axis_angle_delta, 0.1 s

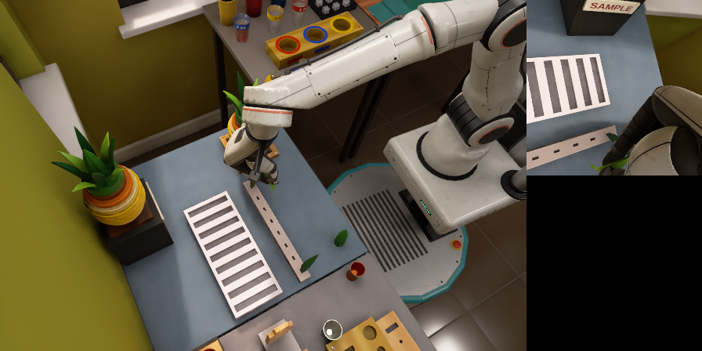R 580 -78 158, -44 24 -87, 60 -64 -48, 0, tips 21 54 176, 23 74 178, 9 64 89, -15 61 79, -31 60 72. Base. Camera 793 313 982, -22 -43 -88, -92 39 4

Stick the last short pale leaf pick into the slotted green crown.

position: 0.1 -1.0 0.7; rotation: 0.03 -0.05 1.00 9.4; gripper: 0.0; thumb: 0.1 1.2 -0.4; index: 0.2 -1.3 -0.4; middle: 0.0 0.0 0.0; ring: 0.0 0.0 0.0; little: 0.1 0.0 0.0
